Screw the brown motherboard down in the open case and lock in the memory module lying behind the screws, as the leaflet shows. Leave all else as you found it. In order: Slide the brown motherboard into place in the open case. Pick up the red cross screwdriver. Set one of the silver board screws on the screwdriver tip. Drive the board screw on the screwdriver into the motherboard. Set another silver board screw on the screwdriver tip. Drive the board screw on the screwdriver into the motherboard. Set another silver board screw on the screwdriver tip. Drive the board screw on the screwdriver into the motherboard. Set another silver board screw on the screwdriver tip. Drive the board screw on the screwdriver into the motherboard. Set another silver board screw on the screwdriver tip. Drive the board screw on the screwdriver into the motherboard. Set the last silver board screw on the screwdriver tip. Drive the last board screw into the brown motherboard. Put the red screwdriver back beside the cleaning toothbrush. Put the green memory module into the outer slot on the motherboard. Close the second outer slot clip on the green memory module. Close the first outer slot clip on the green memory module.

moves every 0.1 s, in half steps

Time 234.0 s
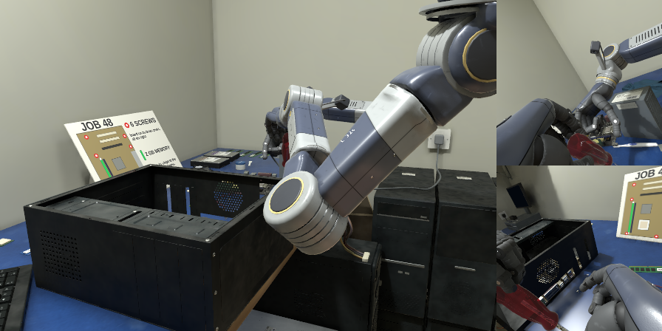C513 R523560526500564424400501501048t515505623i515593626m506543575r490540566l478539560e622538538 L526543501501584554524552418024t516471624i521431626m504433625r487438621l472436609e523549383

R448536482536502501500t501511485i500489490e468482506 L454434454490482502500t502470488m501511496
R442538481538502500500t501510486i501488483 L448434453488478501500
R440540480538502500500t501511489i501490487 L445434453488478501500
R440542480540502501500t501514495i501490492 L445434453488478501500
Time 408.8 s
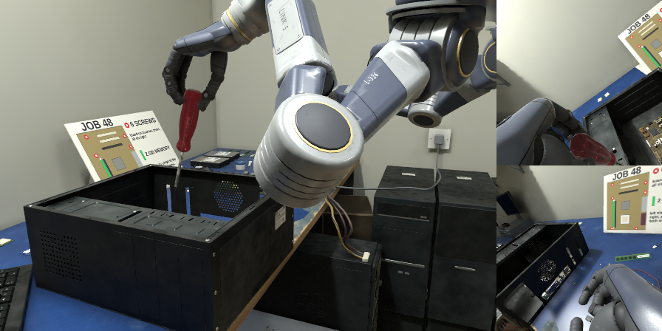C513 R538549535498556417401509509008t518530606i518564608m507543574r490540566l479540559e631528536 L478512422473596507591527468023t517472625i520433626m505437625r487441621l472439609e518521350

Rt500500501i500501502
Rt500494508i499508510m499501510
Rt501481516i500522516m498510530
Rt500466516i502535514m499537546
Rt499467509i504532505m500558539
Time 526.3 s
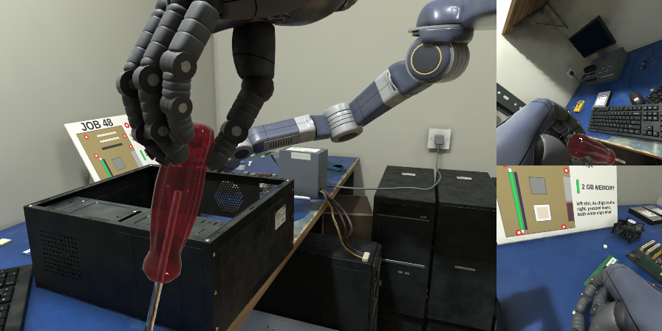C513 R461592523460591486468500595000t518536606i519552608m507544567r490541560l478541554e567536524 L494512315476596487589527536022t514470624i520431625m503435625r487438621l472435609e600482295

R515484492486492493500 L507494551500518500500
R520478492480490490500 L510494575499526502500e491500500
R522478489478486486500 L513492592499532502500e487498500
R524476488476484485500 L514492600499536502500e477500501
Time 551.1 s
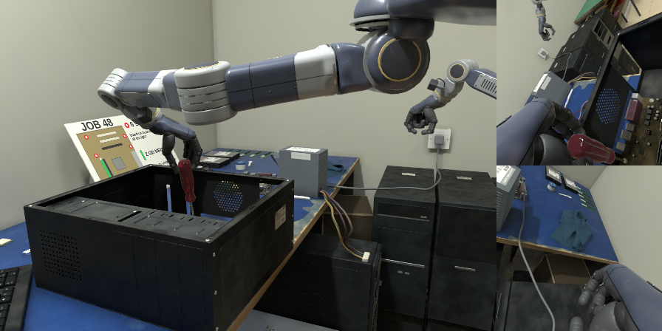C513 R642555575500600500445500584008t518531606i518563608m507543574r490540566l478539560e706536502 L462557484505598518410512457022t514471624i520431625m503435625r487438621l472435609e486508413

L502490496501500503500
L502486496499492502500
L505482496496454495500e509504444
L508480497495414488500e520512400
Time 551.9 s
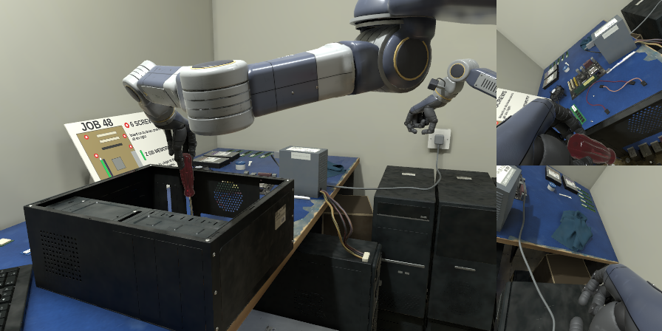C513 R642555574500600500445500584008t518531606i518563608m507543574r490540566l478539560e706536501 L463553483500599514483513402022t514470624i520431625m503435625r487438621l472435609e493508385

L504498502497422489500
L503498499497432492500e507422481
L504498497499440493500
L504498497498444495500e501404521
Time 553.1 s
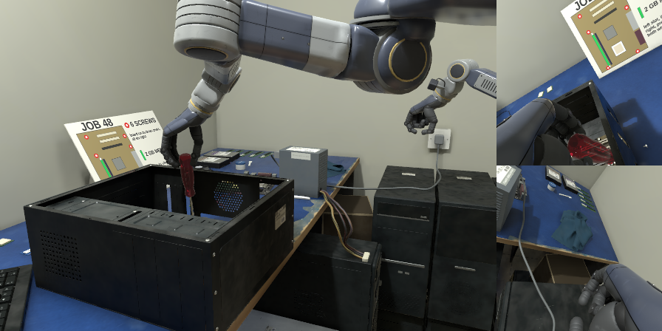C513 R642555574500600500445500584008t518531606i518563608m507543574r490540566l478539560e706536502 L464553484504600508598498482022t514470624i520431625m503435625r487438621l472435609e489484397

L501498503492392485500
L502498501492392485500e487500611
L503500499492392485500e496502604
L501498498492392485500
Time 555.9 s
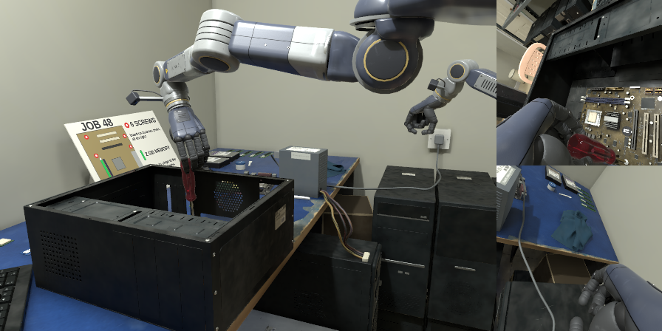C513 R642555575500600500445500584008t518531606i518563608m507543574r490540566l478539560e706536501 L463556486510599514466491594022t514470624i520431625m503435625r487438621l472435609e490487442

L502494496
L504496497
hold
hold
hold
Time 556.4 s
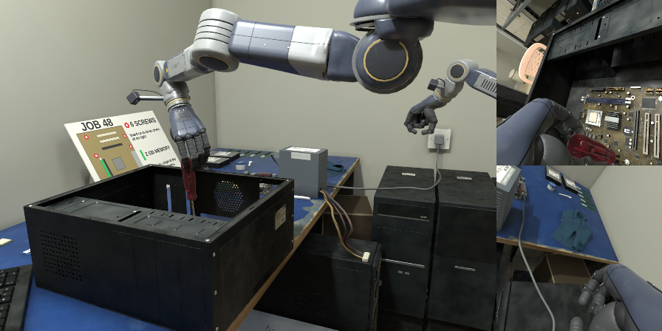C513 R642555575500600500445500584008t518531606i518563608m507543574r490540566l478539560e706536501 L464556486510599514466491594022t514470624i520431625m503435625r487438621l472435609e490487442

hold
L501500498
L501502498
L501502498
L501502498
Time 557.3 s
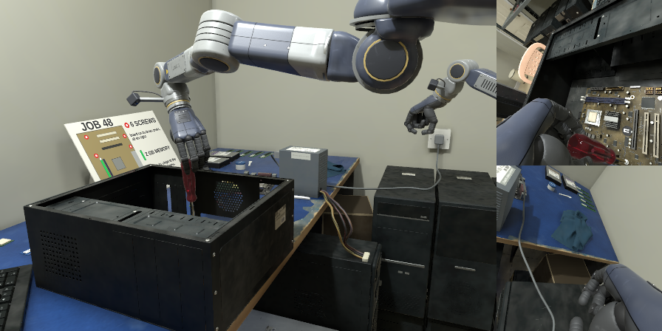C513 R642555575500600500445500584008t518531606i518563608m507543574r490540566l478539560e706536501 L464557486510599514466491594022t514470624i520431625m503435625r487438621l472435609e490487442

L501500498
L501500498500506500500
L502500496503536504500
L504500497504568509500e501466485
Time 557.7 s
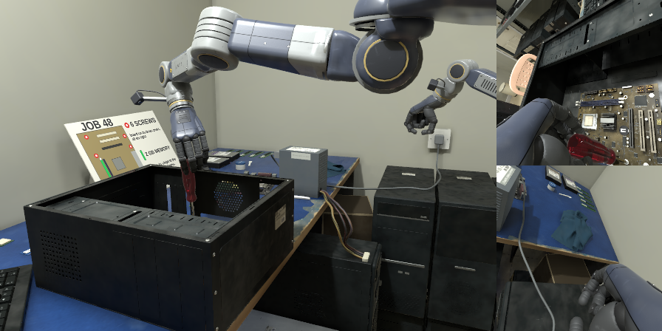C513 R642555575500600500445500584008t518531606i518563608m507543574r490540566l478539560e706536501 L463557486511599513485489598022t514470624i520431625m503435625r487438621l472435609e490486441

L505500496505582512500
L506502497505584512500e491488461
L504502497503584511500e486512450
L501502498506584510500e486514445
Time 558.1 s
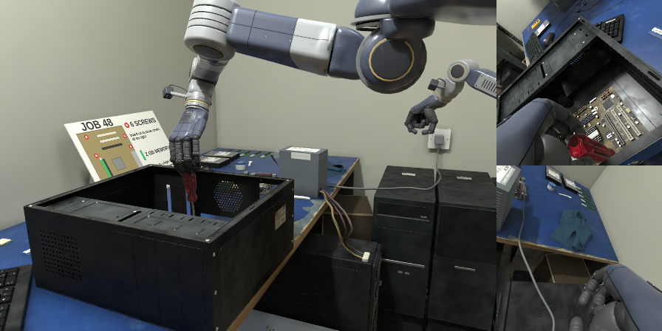C513 R642555575500600500445500584008t518531606i518563608m507543574r490540566l478539560e706536501 L464557485510599509548487587022t514470624i520431625m503435625r487438621l472435609e488482432

L499502497506584510500e489508438
L502502496505584512500
L504500497505584512500e497500436
L501500498505582512500
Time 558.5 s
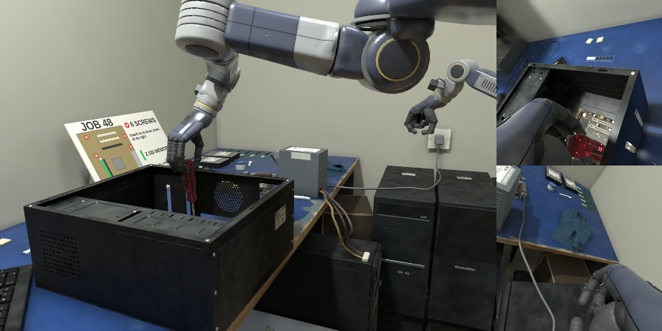C513 R642555575500600500445500584008t518531606i518563608m507543574r490540566l478539560e706536501 L464557485507599508592490538022t514470624i520431625m503435625r487438621l472435609e487482418

L500502496505582512500e506496429
L500502496506584510500e512488425
L500502496504584509500
L500502496505584512500
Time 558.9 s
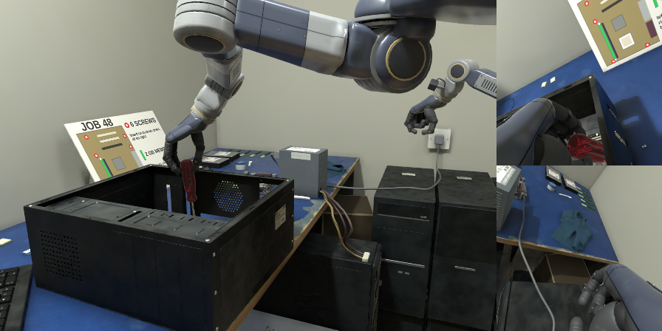C513 R642555574500600500445500584008t518531606i518563608m507543574r490540566l478539560e706536502 L464557485504600507597498475022t514470624i520431625m503435625r487438621l472435609e489480401

L500502496506584510500e522504428
L498502495504580509500
L497502496505568507500e516498461
L497502496505556507500t506464484m501511496
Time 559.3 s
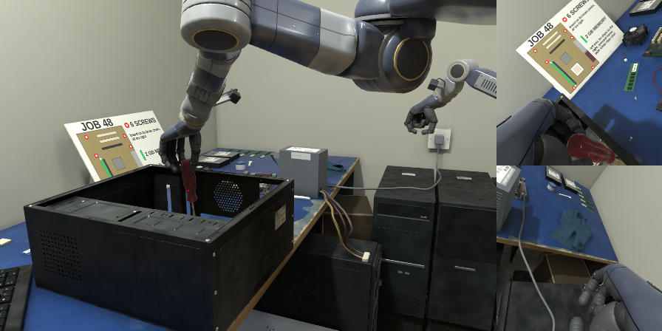C513 R642555574500600500445500584008t518531606i518563608m507543574r490540566l478539560e706536502 L464557485502600509567506426022t514470624i520431625m503435625r487438621l472435609e493480388

L497502496503552506500
L497502496503550506500
L496502498503550506500e502590470
L497502496502550505500e503614477
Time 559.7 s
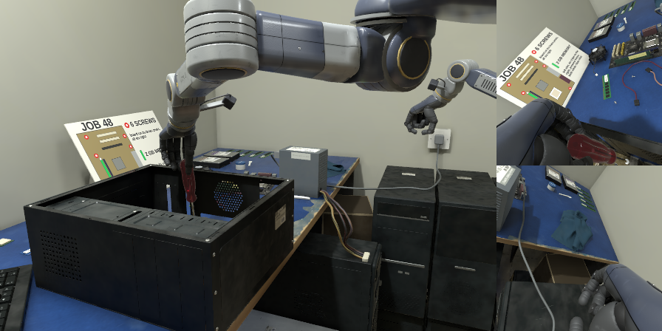C513 R642555575500600500445500584008t518531606i518563608m507543574r490540566l478539560e706535501 L464557485500599511534511406022t515470624i520431625m502435625r487438621l472435609e495491382

L499500497503556506500e504622497
L501500498503570508500e501612521
L500502500504580509500
L500502500504584509500
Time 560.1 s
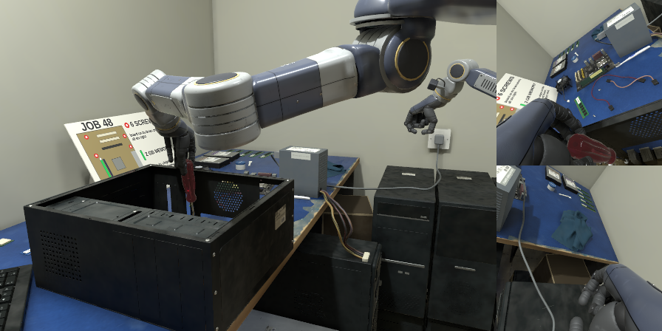C513 R642555574500600500445500584008t518531606i518563608m507543574r490540566l478539560e706536502 L463557485501599514480514403022t515471624i520431625m502435625r487438621l472435609e494513385

L501500498503584511500e474508568
L500502500505584512500
L499502502505586512500e473482587
L502500501502586513500
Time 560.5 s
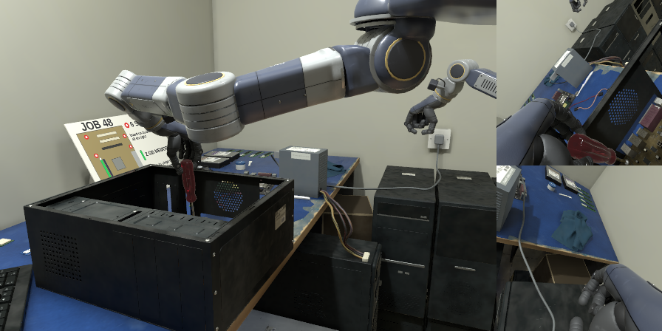C513 R642555574500600500445500584008t518531606i518563608m507543574r490540566l478539560e706536502 L463557485503598518424514436022t515471624i520431625m502435625r487438621l472435609e489513402

L502500501502572510500e480464586
L500500500502538505500
hold
hold
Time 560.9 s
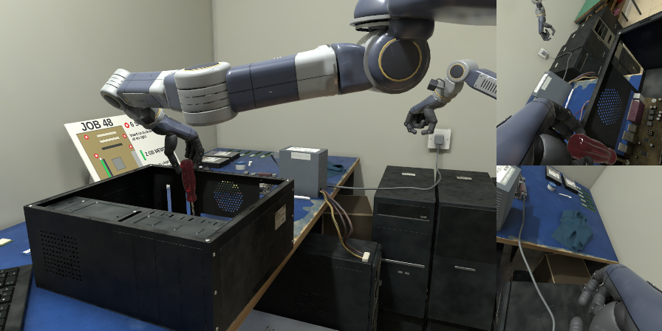C513 R642555575500600500445500584008t518531606i518563608m507543574r490540566l478539560e706536502 L463557485504598518410512457022t515471624i520431625m502435625r487438621l472435609e486509412

L501500498497500501500
hold
hold
L501494498
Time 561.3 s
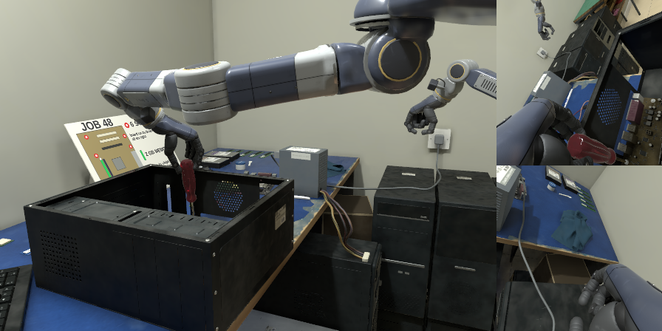C513 R642555575500600500445500584008t518531606i518563608m507543574r490540566l478539560e706536502 L463557485504598517410511457022t515471624i520431625m502435625r487438621l472435609e486508413

L500486496500492500500
L501478494498454495500
L502476492494412490500e520512400
L503484490494394486500e529506389
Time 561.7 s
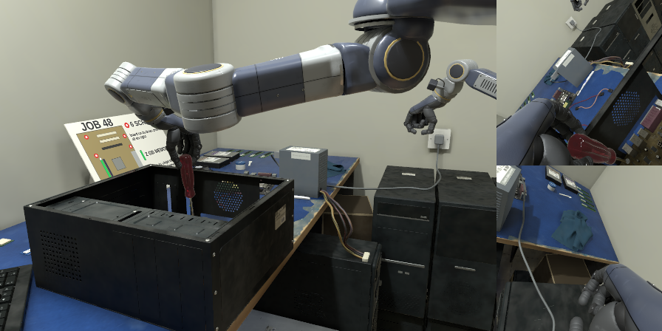C513 R642555575500600500445500584008t518531606i518563608m507543574r490540566l478539560e706536501 L463553484502599515438513422022t515471624i520431625m502435625r487438621l472435609e488510401

L504492493496394487500e531496401
L505496498498400487500e531484419
L504496502498408487500e522448440
L502498501497420489500
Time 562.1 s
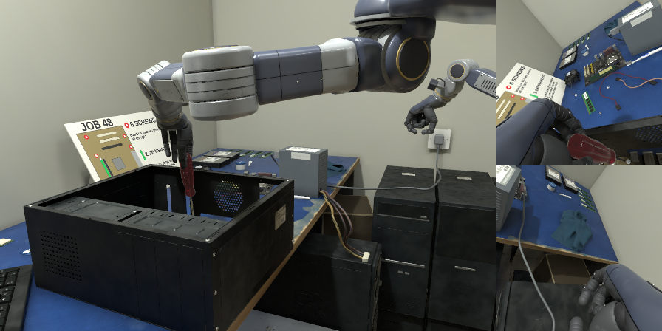C513 R642555574500600500445500584008t518531606i518563608m507543574r490540566l478539560e706536502 L463553484501599512508512401022t515471624i520431625m502435625r487438621l472435609e494504383

L503500499497432492500
L505498498498442495500e503416499
L504496497497444494500
L504496497497444492500
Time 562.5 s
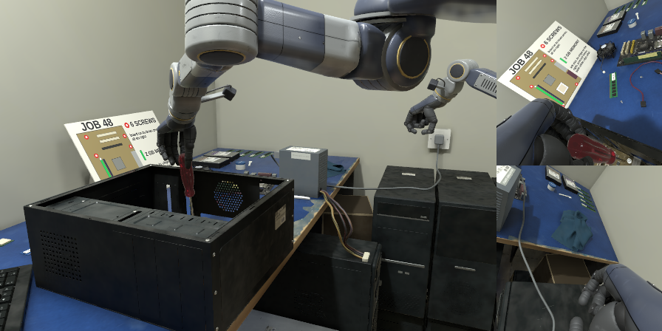C513 R642555574500600500445500584008t518531606i518563608m507543574r490540566l478539560e705535501 L463553484501600510551508414022t515471624i520431625m502435625r487438621l472435609e495486382

L504498500497446492500e496456529
L504498500497446492500e491506518
L502498501499444493500t504464484m502511495e485536517
L500498500497430492500
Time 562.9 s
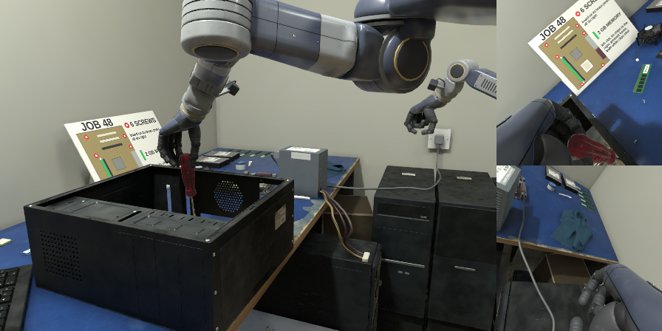C513 R642555575500600500445500584008t518531606i518563608m507543574r490540566l478539560e706536502 L464553484503600509583503444022t515471624i520431625m503435625r487438621l472435609e493484386

L501498498495412488500
L502496501493402487500
L503498504493396487500e473498608
L503498504494392486500
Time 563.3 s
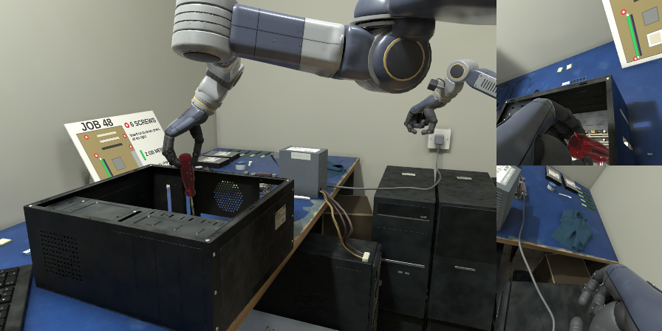C513 R642555575500600500445500584008t518531606i518563608m507543574r490540566l478539560e706536502 L464553485506599508598493516022t514471624i521431625m503435625r487438621l472435609e487484404

L503498499492390485500e489500607
L503500499492390485500e497500600
L503498499492392485500
L504500497493392483500e508504585
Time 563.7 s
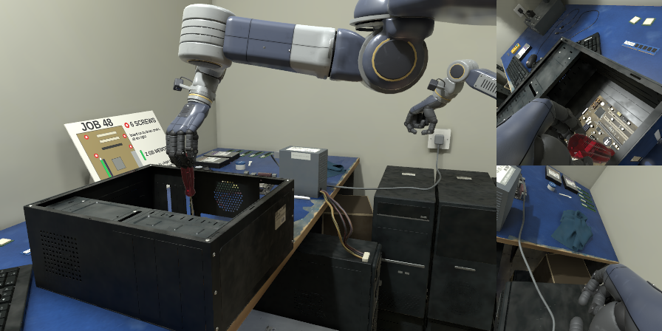C513 R642555575500600500445500584008t518531606i518563608m507543574r490540566l478539560e706536501 L464553485510599510553486584022t514471624i521431625m503435625r487438621l472435609e486486425

L501500498492392485500e518474582
L500496500494392486500e519478575
L500494500496392487500e513504561
L498500499497418489500
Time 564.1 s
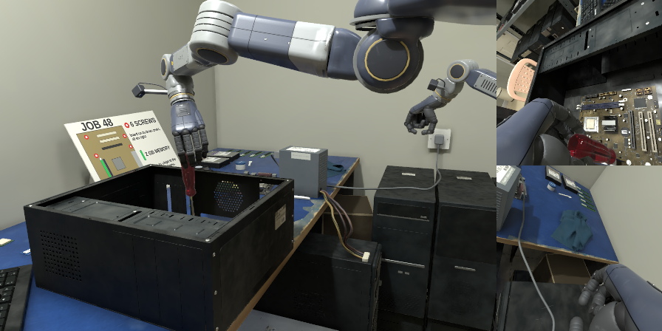C513 R642555575500600500445500584008t518531606i518563608m507543574r490540566l478539560e706536501 L463553485510599514474489596022t514471624i521431625m503435625r487438621l472435609e489483440

L501510498498464495500
L503514499
L503510499500500500500
L501504498
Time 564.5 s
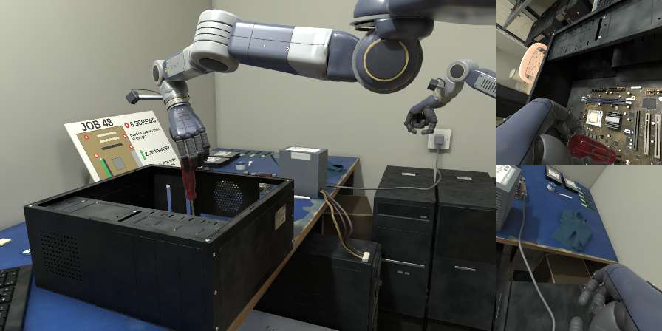C513 R642555574500600500445500584008t518531606i518563608m507543574r490540566l478539560e706536501 L464556486511598514466491593022t514471624i521431625m503435625r487438621l472435609e489487442

hold
hold
hold
L504500497
L505502498
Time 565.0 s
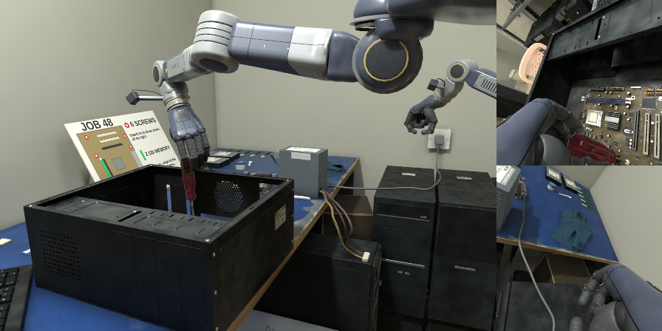C513 R642555575500600500445500584008t518531606i518563608m507543574r490540566l478539560e706536501 L464556486511598514466491594022t514471624i521431625m503435625r487438621l472435609e489487442

L504504500
L503504499
hold
L502500496
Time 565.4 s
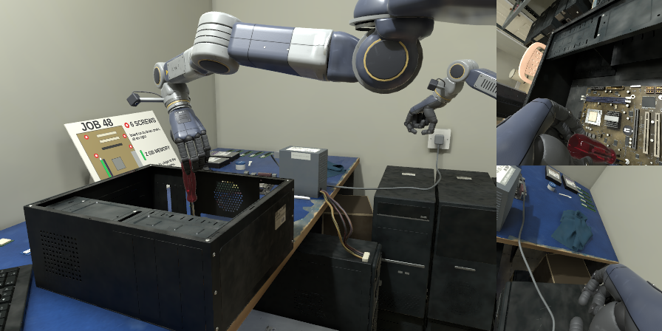C513 R642555575500600500445500584008t518531606i518563608m507543574r490540566l478539560e706536501 L464557486511598514466491594022t514471624i521431625m503435625r487438621l472435609e489488442

L504500497
hold
L501500498
hold
L501500498500506500500
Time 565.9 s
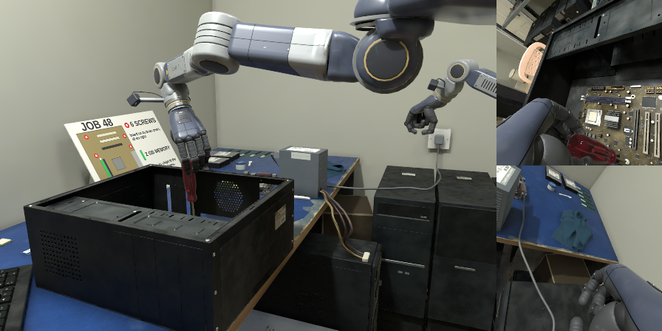C513 R642555575500600500445500584008t518531606i518563608m507543574r490540566l478539560e706536501 L464557486511598514466491593022t514471624i521431625m503435625r487438621l472435609e489488442

L501500498503536504500
L501502498505568507500e501468489
L502502496506582510500
L505502496505586512500e493482467
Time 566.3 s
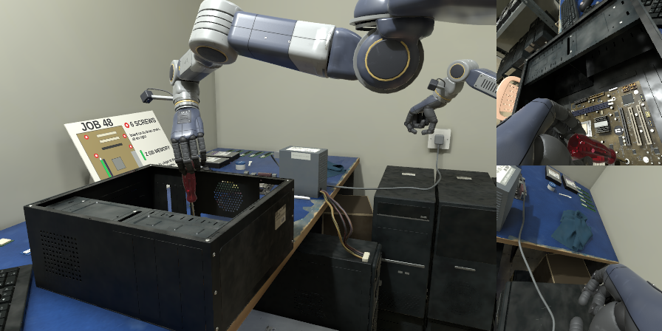C513 R642555575500600500445500584008t518531606i518563608m507543574r490540566l478539560e706536501 L464557486512599512509487599022t514471624i521431625m503435625r487438621l472435609e489482438

L504502497505584512500e488502453
L501502498505584512500e487510446
L501502498505584512500e489510443
L501502498505584512500e491512439
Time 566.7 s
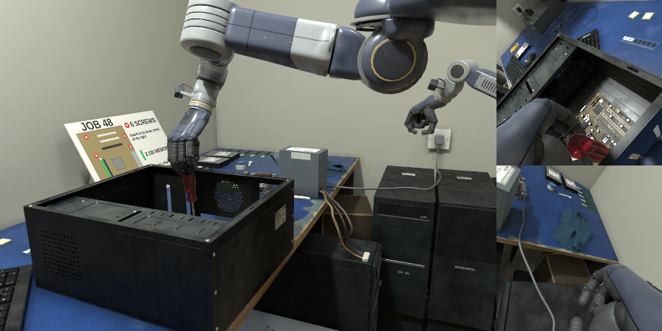C513 R642555575500600500445500584008t518531606i518563608m507543574r490540566l478539560e706536502 L464557485510599508568487572022t514471624i521431625m503435625r487438621l472435609e487482426

L501502498505584512500
L502502496506584510500
L502502496506584510500t506464484
L501502498505586512500
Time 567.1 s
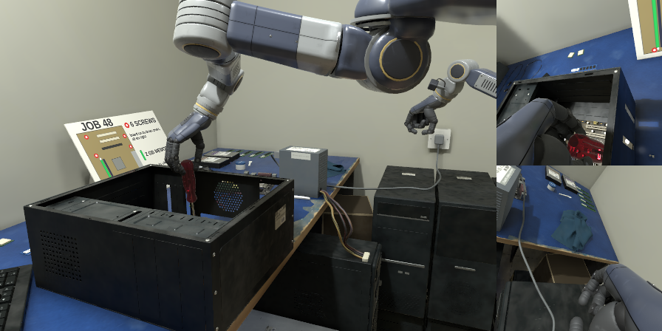C513 R642555574500600500445500584008t518531606i518563608m507543574r490540566l478539560e706536502 L464557485506600507598493516022t514471624i521431625m503435625r487438621l472435609e487482410

L499502497505586512500e515498420
L500502496506584510500
L500502496506584510500e522504428
L499502497506582510500
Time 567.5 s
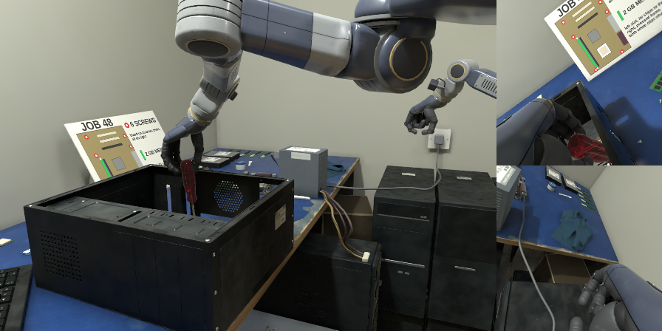C513 R642555574500600500445500584008t518531606i518563608m507543574r490540566l478539560e706536502 L464557485503600507588501452022t515471624i521431625m503435625r487438621l472435609e491482393

L499502497504570509500e517498459
L497502496505558507500
L497502496503554506500
L497502496503552506500
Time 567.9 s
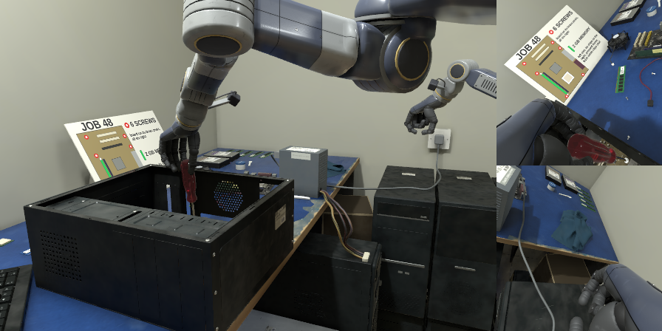C513 R642555575500600500445500584008t518531606i518563608m507543574r490540566l478539560e706536502 L464557485500600509555507417022t515471624i521431625m503435625r487438621l472435609e494483385

L496502498503550506500
Re499500502 L497502496503550506500e504602479
L499502497503558506500e505632494
L497502496505570507500e501624519
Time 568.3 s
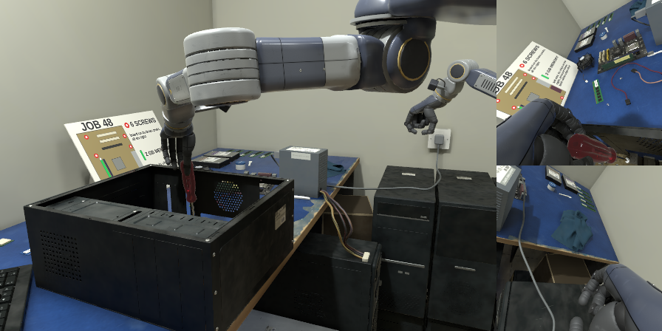C513 R642555574500600500445500584008t518531606i518563608m507543574r490540566l478539560e705536502 L464557485499599512516512402022t515471624i521431625m503435625r487438621l472435609e495503381

L498502499504578509500
L500502500504582509500
L500502500504586509500
L501502498503586511500e472496580
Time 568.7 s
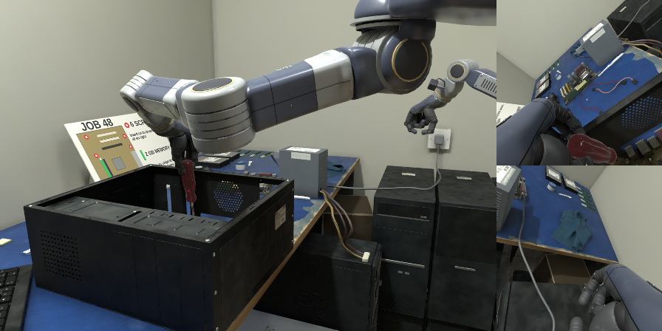C513 R642555575500600500445500584008t518531606i518563608m507543574r490540566l478539560e706536502 L463557485500599516455514412022t515471624i521431625m503435625r487438621l472435609e492515393

L502502501503584511500
L502502501503584511500e473470594
L502500501503570508500
L500500500500536504500
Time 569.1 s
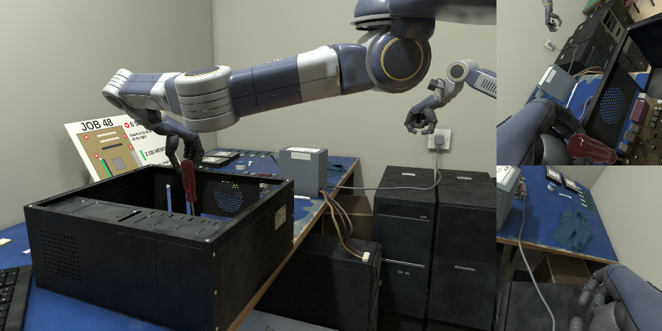C513 R642555575500600500445500584008t518531606i518563608m507543574r490540566l478539560e706536501 L463557485503598519412512454022t515471624i521431625m503435625r487438621l472435609e487510410

hold
L500502496500500500500
hold
hold
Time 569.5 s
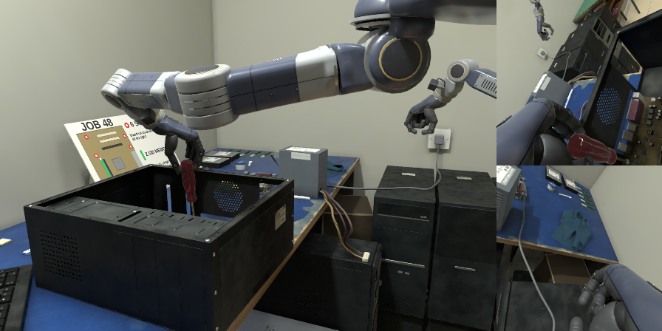C513 R642555574500600500445500584008t518531606i518563608m507543574r490540566l478539560e706536501 L463557485503598519410511458022t515471624i521431625m503435625r487438621l472435609e486510412

L501494498
L501486498498490499500e498488490
L500478496497452494500e505496446
L500478491495412488500e519510404
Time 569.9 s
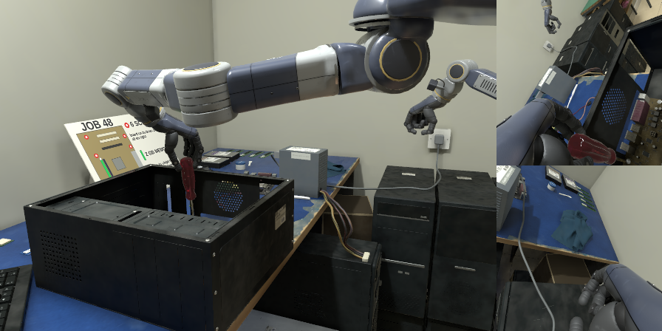C513 R642555575500600499445501584008t518531606i518563608m507543574r490540566l478539560e706536502 L463555485502598518418512444022t515471624i521431625m503435625r487438621l472435609e487509407

L503484490494396486500e529510393
L504492493494394486500e532498404
L504494497498402487500e531482419
L504496502498412490500e522452441
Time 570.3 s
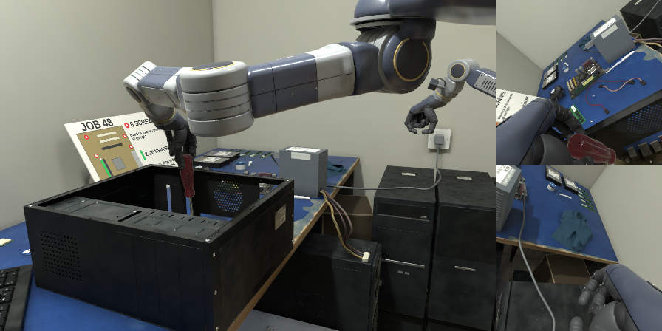C513 R642555574500600500445500584008t518531606i518563608m507543574r490540566l478539560e706536502 L463553484500599514482513403022t515471624i521431625m503435625r487438621l472435609e493508385

L504498502497420489500
L503498499497432492500
L502496496497440494500e502416501
L504496497497444492500
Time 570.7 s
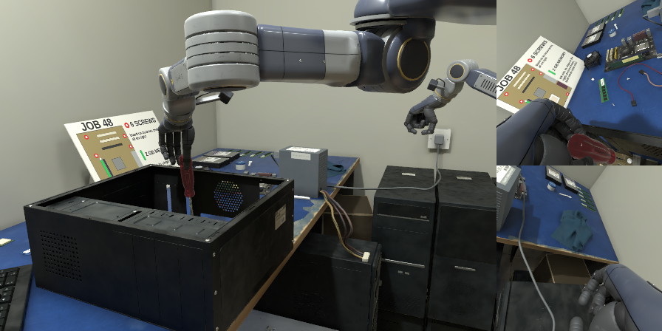C513 R642555575500600500445500584008t518531606i518563608m507543574r490540566l478539560e706536502 L463554484500599510535510407022t515471624i521431625m503435625r487438621l472435609e495492381

L505498498497444492500e496434525
L504498500497442492500e492468523
L503498499497440492500
L502498501497436492500
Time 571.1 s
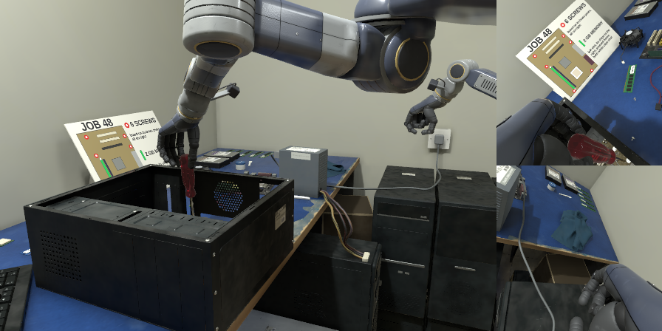C513 R642555575500600500445500584008t518531606i518563608m507543574r490540566l478539560e706536502 L464554484502600508572504431022t515471624i521431625m503435625r487438621l472435609e494483386

L500496500496422491500
L500496500495406488500e473492578
L502498501495396488500e473490599
L502498501493392487500t504464483
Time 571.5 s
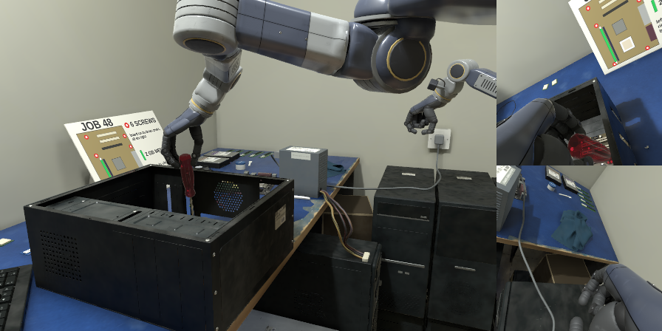C513 R642555574500600500445500584008t518531606i518563608m507543574r490540566l478539560e706536502 L463553484505600507600496491022t515471624i521431625m503435625r487438621l472435609e489481401

L502498501494390486500e484506609
L502498501495390484500
L503500499493392483500e496524595
L504500497493392483500
